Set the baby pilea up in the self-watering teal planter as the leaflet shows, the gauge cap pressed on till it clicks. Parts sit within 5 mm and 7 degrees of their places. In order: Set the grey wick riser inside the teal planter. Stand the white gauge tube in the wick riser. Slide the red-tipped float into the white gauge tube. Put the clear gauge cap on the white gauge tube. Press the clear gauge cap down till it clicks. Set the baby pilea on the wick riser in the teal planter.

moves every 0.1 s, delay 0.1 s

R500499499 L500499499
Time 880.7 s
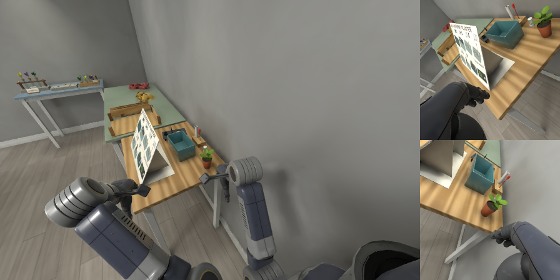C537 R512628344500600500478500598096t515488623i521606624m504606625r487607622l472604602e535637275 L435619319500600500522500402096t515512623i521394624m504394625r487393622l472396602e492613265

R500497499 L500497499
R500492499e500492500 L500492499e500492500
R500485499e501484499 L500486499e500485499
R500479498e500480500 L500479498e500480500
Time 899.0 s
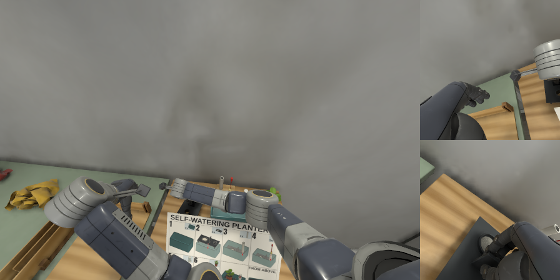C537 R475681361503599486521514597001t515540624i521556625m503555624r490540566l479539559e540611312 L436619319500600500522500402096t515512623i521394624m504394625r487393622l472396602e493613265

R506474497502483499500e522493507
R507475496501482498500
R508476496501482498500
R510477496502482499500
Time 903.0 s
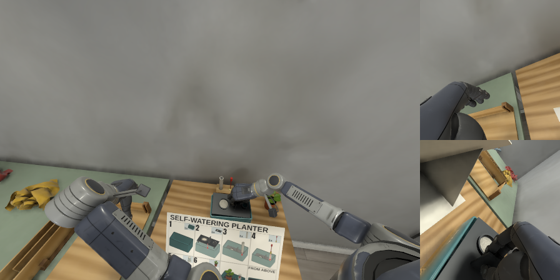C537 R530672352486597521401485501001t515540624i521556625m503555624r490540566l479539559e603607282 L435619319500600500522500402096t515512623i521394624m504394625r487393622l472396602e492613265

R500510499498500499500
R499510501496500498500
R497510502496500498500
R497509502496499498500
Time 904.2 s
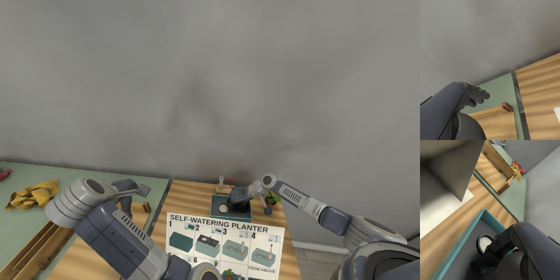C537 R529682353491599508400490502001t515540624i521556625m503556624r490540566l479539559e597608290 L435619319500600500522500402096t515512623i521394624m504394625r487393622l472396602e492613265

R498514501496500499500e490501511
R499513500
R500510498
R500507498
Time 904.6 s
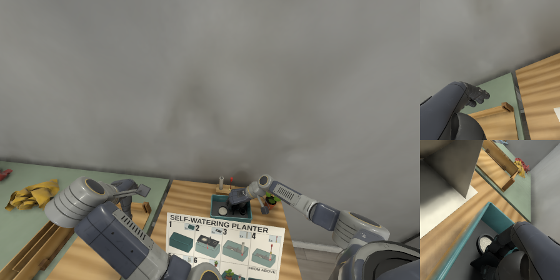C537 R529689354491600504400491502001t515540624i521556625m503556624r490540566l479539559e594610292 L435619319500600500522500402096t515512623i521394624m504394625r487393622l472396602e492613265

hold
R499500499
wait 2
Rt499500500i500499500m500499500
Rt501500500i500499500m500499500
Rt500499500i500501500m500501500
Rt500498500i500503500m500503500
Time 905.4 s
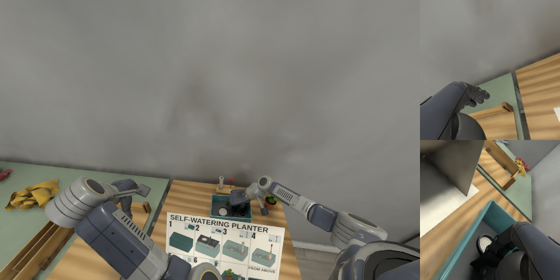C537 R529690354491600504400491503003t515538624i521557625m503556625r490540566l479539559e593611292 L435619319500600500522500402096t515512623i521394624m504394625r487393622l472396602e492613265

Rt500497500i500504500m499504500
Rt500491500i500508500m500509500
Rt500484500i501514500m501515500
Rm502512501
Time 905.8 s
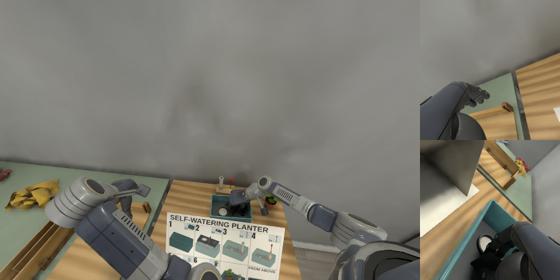C537 R529690354491600504400491503022t515529624i522566625m503566625r490540566l479539559e593611292 L435619319500600500522500402096t515512623i521394624m504394625r487393622l472396602e492613265

Rt500491501i502508500m503507501
Rt500496500
Rt500498500i501501500
hold
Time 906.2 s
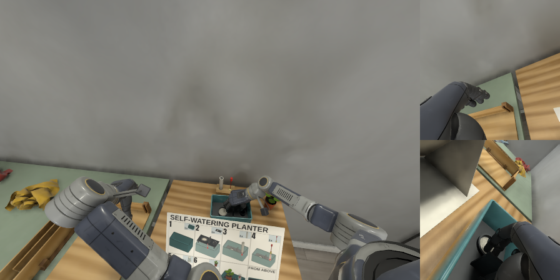C537 R529690354491600504400491503038t515520624i524574625m506573625r490540566l479539559e593611292 L435619319500600500522500402096t515512623i521394624m504394625r487393622l472396602e492613265

Rm500501500
hold
R500494499
R501485498
R502477497
R502473497e512486501
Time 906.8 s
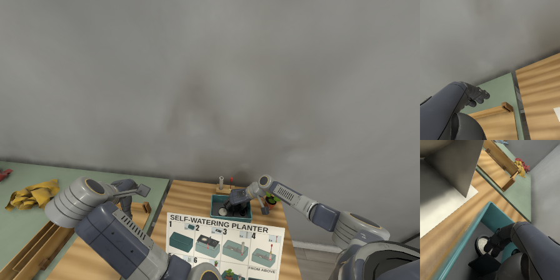C537 R530685353491600505400491503039t515520624i524574625m506574626r490540566l479539559e596608291 L435619319500600500522500402096t515512623i521394624m504394625r487393622l472396602e492613265

R501471499500501500500e511484503
R500471501500502500500
R497471510499505499500
R491470523499510498500
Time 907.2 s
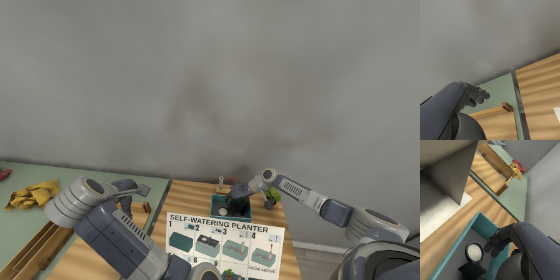C537 R530673354492600504400492505039t515520624i524574625m506574626r490540566l479539559e600601293 L435619319500600500522500402096t515512623i521394624m504394625r487393622l472396602e492613265

R485474535498514498500e489480527
R481483543498516498500e479483533
R479490548498516497500e471487534
R479492548498516497500e466489533
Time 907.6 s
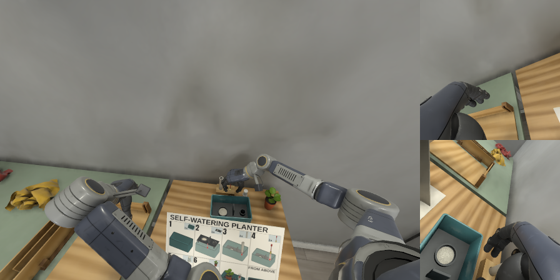C537 R524664371496600502404496527039t515520624i524574625m506574626r490540566l479539559e592594306 L435619319500600500522500402096t515512623i521394624m504394625r487393622l472396602e492613265

R480495544499515498500e464491529
R482501538499514498500e463495523
R487508525500511499500e471501515
R494513511500506499500
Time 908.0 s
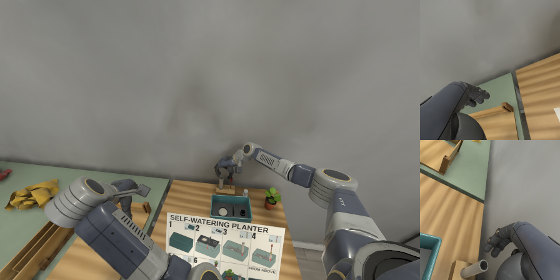C537 R516663390500600499412500547039t515520624i524574625m506574626r490540566l479539559e577591316 L435619319500600500522500402096t515512623i521394624m504394625r487393622l472396602e492613265

R499512502
hold
R501501498501500500500
hold
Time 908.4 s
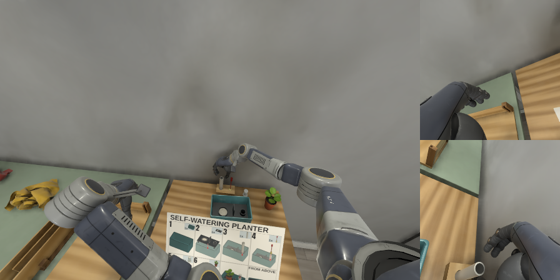C537 R515667392500600499413500550039t515520624i524574625m506574626r490540566l479539559e575593317 L435619319500600500522500402096t515512623i521394624m504394625r487393622l472396602e492613265

hold
R499506498
R499514498
R499517498
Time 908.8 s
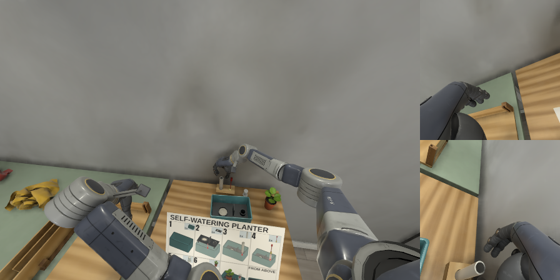C537 R515669392500600500413500550039t515520624i524574625m506574626r490540566l479539559e574595316 L435619319500600500522500402096t515512623i521394624m504394625r487393622l472396602e492613265

R499516498
R499514498
R499511498
R500505498
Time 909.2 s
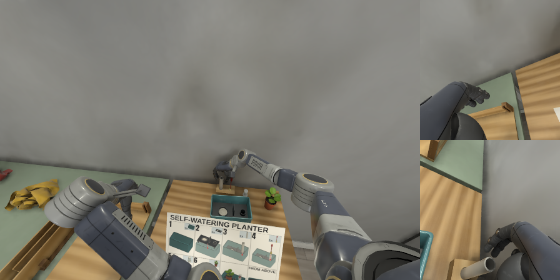C537 R515677391500600500413500550039t515520624i524574625m506574626r490540566l479539559e571599316 L435619319500600500522500402096t515512623i521394624m504394625r487393622l472396602e492613265

R500501498
hold
hold
Rt501508501i498497501m498496501
hold
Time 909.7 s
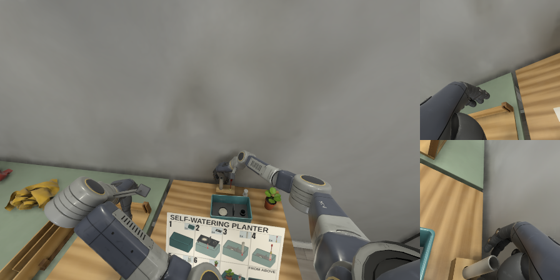C537 R515678391500600500413500550039t515520624i524574625m506574626r490540566l479539559e570599316 L435619319500600500522500402096t515512623i521394624m504394625r487393622l472396602e492613265

Rt501509500i499497500
Rt501507499i500497500m499496500
Ri500497500m500495500
Ri500497500m500495500
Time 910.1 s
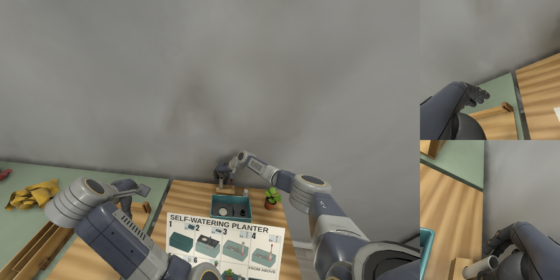C537 R515678391500600500413500550023t516531624i522570626m504569626r490540566l479539559e570599316 L435619319500600500522500402096t515512623i521394624m504394625r487393622l472396602e492613265

Rt500501500i499496500m500495499
Ri499496500m500495499
Ri500496500m500495499
Ri500495499m500495499
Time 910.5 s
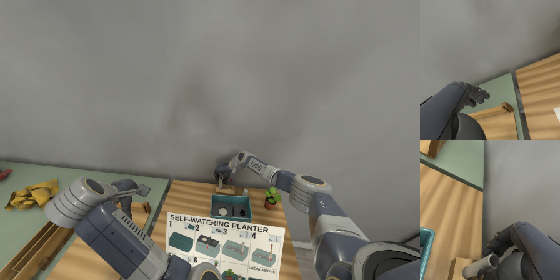C537 R515678391500600500413500550017t517532624i521565626m504563626r490540566l479539559e570599316 L435619319500600500522500402096t515512623i521394624m504394625r487393622l472396602e492613265

Rt499503500i500495499m501495499
Rt499505500i499494499m501494499
Rt499508499m501494498
Rt499510498i499495499
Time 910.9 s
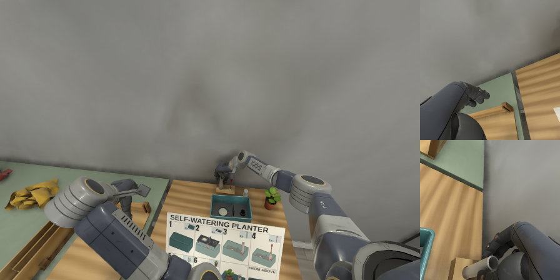C537 R515677391500600500413500550016t516530625i521561626m504560626r490540566l479539559e570599316 L435619319500600500522500402096t515512623i521394624m504394625r487393622l472396602e492613265

Ri500493498m500496498
hold
R499498498
R499490498
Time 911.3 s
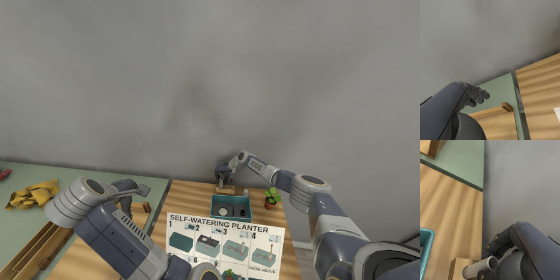C537 R515677391500600500413500550015t516530626i521561626m504559626r490540566l479539559e571599316 L435619319500600500522500402096t515512623i521394624m504394625r487393622l472396602e492613265

R500480499
R500474498e510485503
R499471497501499500500e512482503
R500466493502496501500e516483500
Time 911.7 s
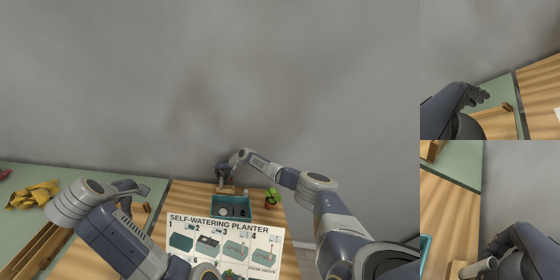C537 R515669391500600500413500550015t516530626i521560626m504559626r490540566l479539559e576593316 L435619319500600500522500402096t515512623i521394624m504394625r487393622l472396602e492613265

R503463486502494501500
R512467475503492501500
R522474465504490502500
R529480460504489502500e542497469
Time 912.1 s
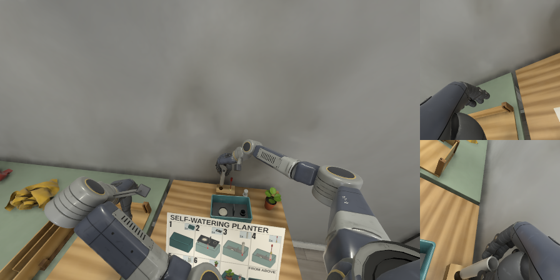C537 R519655383499600505409497540015t516530626i521560626m504559626r490540566l479539559e591588309 L436619319500600500522500402096t515512623i521394624m504394625r487393622l472396602e493613265

R531484458504490502500e539498465
R531488457503490502500e535502461
R530493457503489502500e529507459
R529505458504488502500e523513458
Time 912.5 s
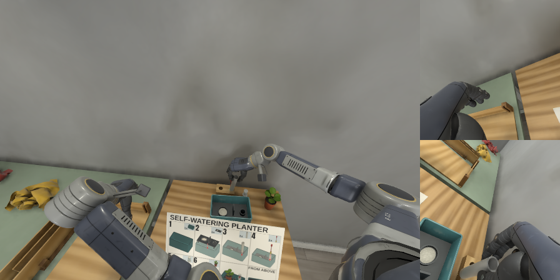C537 R533648366494599511404492525015t516530626i521560626m504559626r490540566l479539559e607588292 L435619319500600500522500402096t515512623i521394624m504394625r487393622l472396602e492613265

R527517460504488503500e515521459
R520526467503490503500e507524466
R514531476502492502500e500522477
R507527487501495501500e496516489
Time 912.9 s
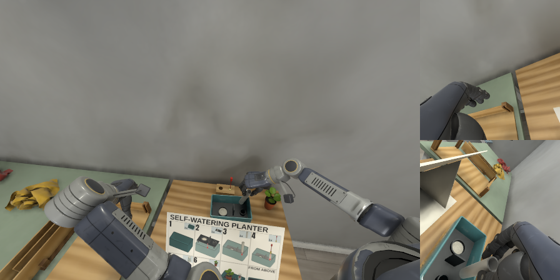C537 R543656351488598515401487509015t516530626i521560626m504559626r490540566l479539559e611598277 L435619319500600500522500402096t515512623i521394624m504394625r487393622l472396602e492613266

R502518495
R500508498
hold
hold
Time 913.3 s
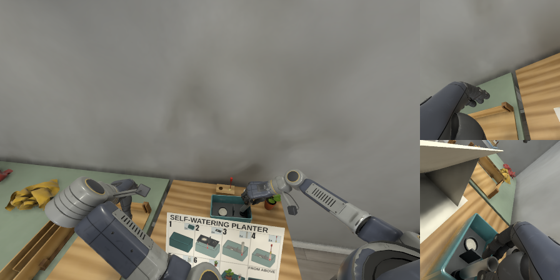C537 R545664348487598515401486506015t516530626i521560626m504559626r490540566l479539559e610601275 L435619319500600500522500402096t515512623i521394624m504394625r487393622l472396602e492613265

hold
R500502500499500499500
R500505500499500498500
R500505500
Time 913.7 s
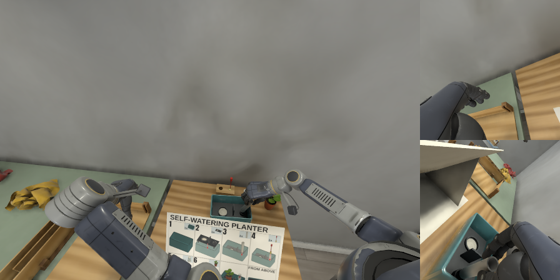C537 R545665349488598514401487506015t516530626i521560626m504559626r490540566l479539559e610601276 L435619319500600500522500402096t515512623i521394624m504394625r487393622l472396602e492613265

R500503499
R500501497
R500500497499500500500
R498499500497500497500
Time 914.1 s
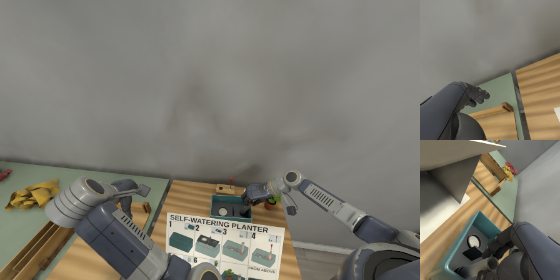C537 R545666348489598514401488506015t516530626i521560626m504559626r490540566l479539559e610601276 L435619319500600500522500402096t515512623i521394624m504394625r487393622l472396602e492613265

R495498504495500494500
R492499506493500493500
R490501508492500492500
R490504508493500492500
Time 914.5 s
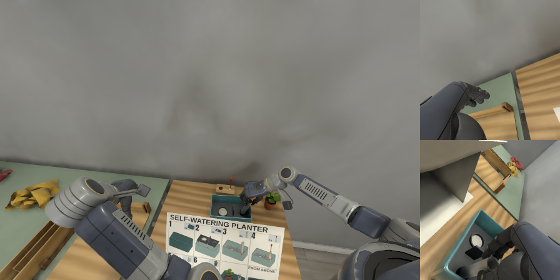C537 R543666350497600505400497507015t516530626i521560626m504559626r490540566l479539559e607596287 L435619319500600500522500402096t515512623i521394624m504394625r487393622l472396602e492613265

R492506506494500494500
R495506502497500496500
R499504500
R500502499500500500500
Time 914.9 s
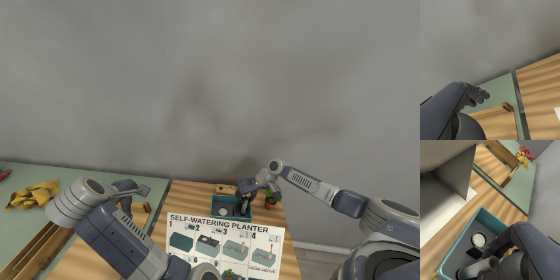C537 R541668353505600498400506506015t515530626i521560626m504559626r490540566l479539559e604594293 L435619319500600500522500402096t515512623i521394624m504394625r487393622l472396602e492613265

R500499499
R499500498
R499504498e499500502
R500508498
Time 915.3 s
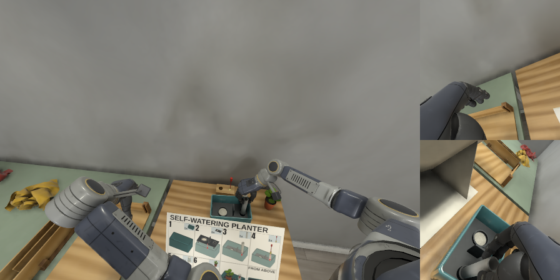C537 R541669353505600498400505506015t515530626i521560626m504559626r490540566l479539559e604595293 L435619319500600500522500402096t515512623i521394624m504394625r487393622l472396602e492613265

R500513499
R500517499
R499514499
R499509499
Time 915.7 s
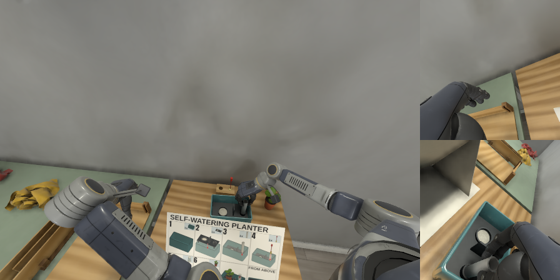C537 R541675353505600498400505506015t515530626i521560626m504559626r490540566l479539559e602598293 L435619319500600500522500402096t515512623i521394624m504394625r487393622l472396602e492613265

R499504498
R499501498
hold
hold
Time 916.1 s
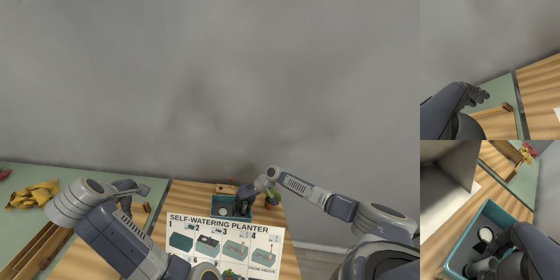C537 R541677353505600498400505506015t515530626i521560626m504559626r490540566l479539559e602599293 L435619319500600500522500402096t515512623i521394624m504394625r487393622l472396602e492613265

Rt499502499i500499500m500501500
Rt500501500i500499500m500500499
Rt500499500i500501500m500501500
R500499499t500498500i500502500m500501500
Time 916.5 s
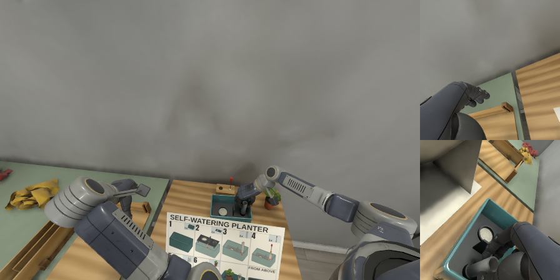C537 R541677353505600498400505506017t515529626i522561626m504560625r490540566l479539559e601599293 L435619319500600500522500402096t515512623i521394624m504394625r487393622l472396602e492613265

Rt500497500i499503500m500503501
Rt500496500i499504500m500504500
R499499499t500494499i501507500m501508500
Rt500496499
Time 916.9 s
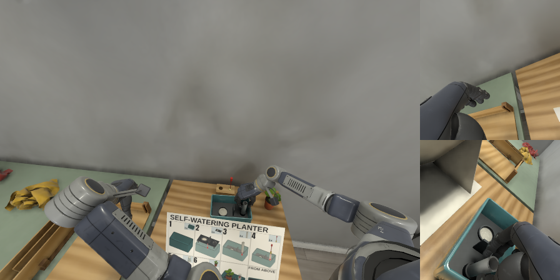C537 R541677353505600498400505506027t515524626i521566626m504565626r490540566l479539559e602599293 L435619319500600500522500402096t515512623i521394624m504394625r487393622l472396602e492613265

Rt500499499i502504499m501504500
hold
Rm501501500
Rt500501500i501500500
R499497499
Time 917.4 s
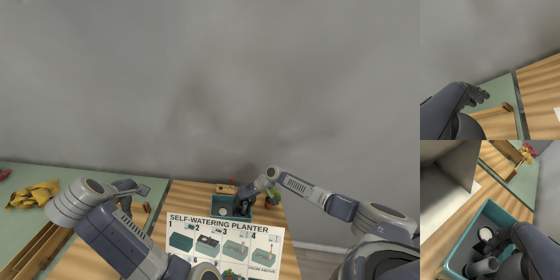C537 R541677353505600498400505506032t515523625i523570625m506570626r490540566l479539559e602599293 L435619319500600500522500402096t515512623i521394624m504394625r487393622l472396602e492613265

R499490499
R499481499e504489502
R498475499e506485503
R497473499e505486503
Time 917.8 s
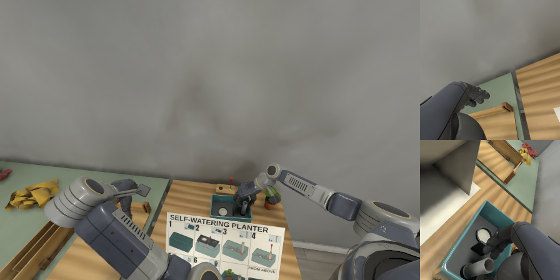C537 R541672353505600498400505506031t515524625i524570625m506570626r490540566l479539559e603595293 L435619319500600500522500402096t515512623i521394624m504394625r487393622l472396602e492613265

R496475503500504501500e503488504
R495478509500508501500
R493485516500512500500
R491491523501516500500
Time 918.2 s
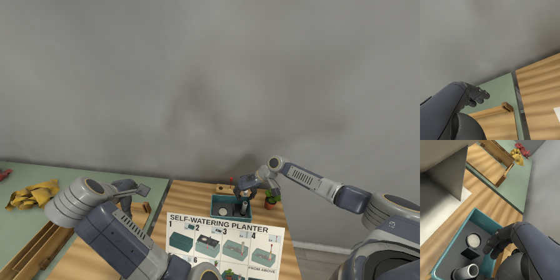C537 R539661356504600498401504515031t515524625i524570625m506570626r490540566l479539559e604590295 L435619319500600500522500402096t515512623i521394624m504394625r487393622l472396602e492613265

R492494526501518501500
R492495526501518501500e492496512
R492496526501518501500e491493514
R492496526501518501500
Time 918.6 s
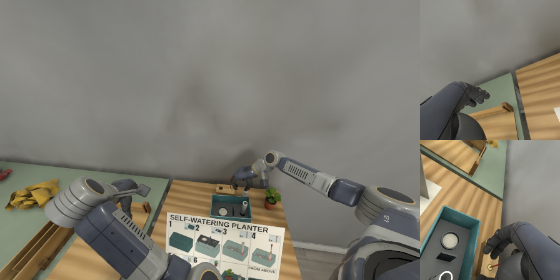C537 R536659368502600497409503541031t515524625i524570625m506570626r490540566l479539559e601588300 L435619319500600500522500402096t515512623i521394624m504394625r487393622l472396602e492613265

R492495526502518501500
R491496525502518500500
R491498525501517500500
R492500524501517501500e485492516
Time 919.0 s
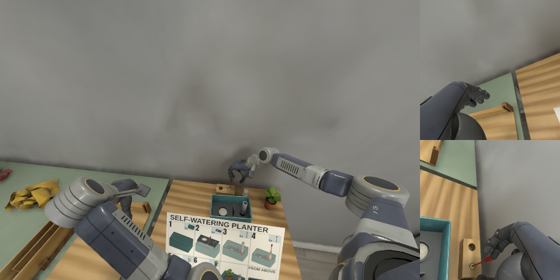C537 R532658380501600499423502564031t515524625i524570625m506570626r490540566l479539559e596585306 L435619319500600500522500402096t515512623i521394624m504394625r487393622l472396602e492613265

R492505520501516501500e485492515
R493510516502514500500
R495513509501510500500
R497513503501505500500
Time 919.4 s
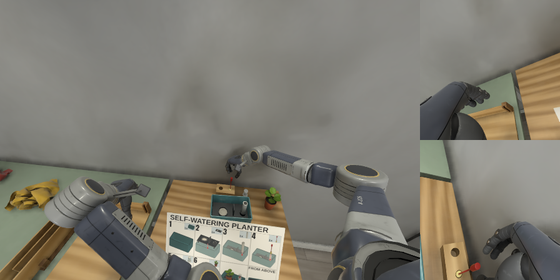C537 R529661389500600500440500580031t515524625i524570625m506570626r490540566l479539559e590583311 L435619319500600500522500402096t515512623i521394624m504394625r487393622l472396602e492613265

R499508500
R500502499500501500500
hold
hold
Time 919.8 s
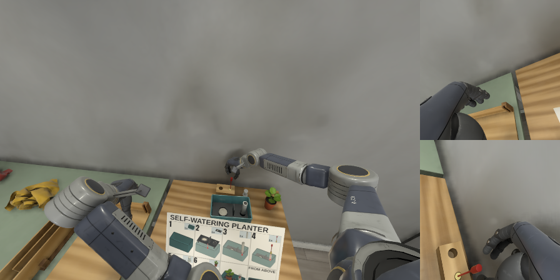C537 R529664390500600500443500582031t515524625i524570625m506570626r490540566l479539559e589584312 L435619319500600500522500402096t515512623i521394624m504394625r487393622l472396602e492613265

hold
hold
R498504498
R498510498
R499513498
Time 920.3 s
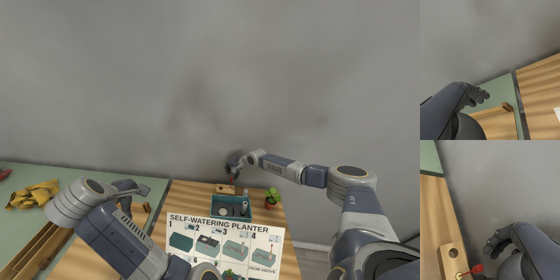C537 R529667390500600500442500582031t515524625i524570625m506570626r490540566l479539559e589586312 L435619319500600500522500402096t515512623i521394624m504394625r487393622l472396602e492613265

R499512499
R499510499
R499508498
R500504498
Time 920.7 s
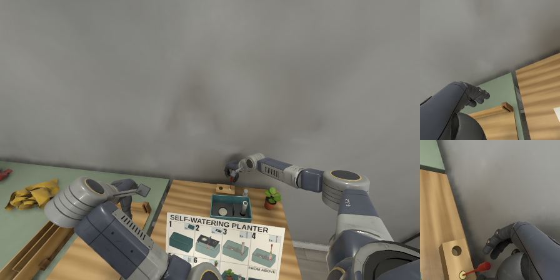C537 R529672390500600500442500582031t515524625i524570625m506570626r490540566l479539559e587590311 L435619319500600500522500402096t515512623i521394624m504394625r487393622l472396602e492613265

hold
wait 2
Rt500506500i498497500m498497500
hold
Rt500507500m498497500
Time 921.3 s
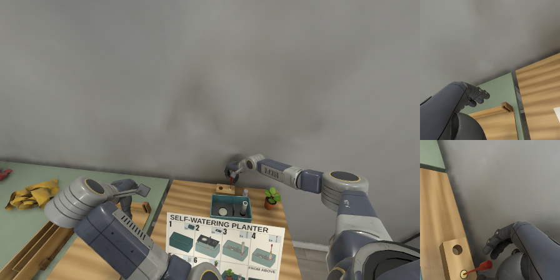C537 R529672390500600500442500582027t515527625i523568625m505569626r490540566l479539559e587590311 L435619319500600500522500402096t515512623i521394624m504394625r487393622l472396602e492613265

Rt501507500i499497501m499497501
Rt501507499i500497500m500497500
Ri500497500m500497500
Rt500502500i500497500m500497500
